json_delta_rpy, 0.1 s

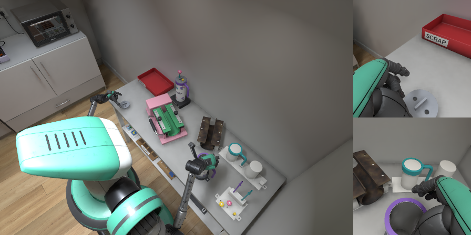R 466 -145 226, 19 38 -90, 89 -45 0, 96, tips 16 -11 124, 21 103 125, 4 105 125, -13 106 122, -28 104 103. L 391 650 82, 49 -32 -81, -56 -83 -1, 72, tips 15 12 123, 15 -105 124, 6 -43 75, -10 -40 66, -21 -39 59. Base. Camera 33 -390 1265, 39 43 -81, 75 -66 1

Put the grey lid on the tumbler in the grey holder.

{"right": {"position": {"x": -1.6, "y": -2.9, "z": 11.1}}}
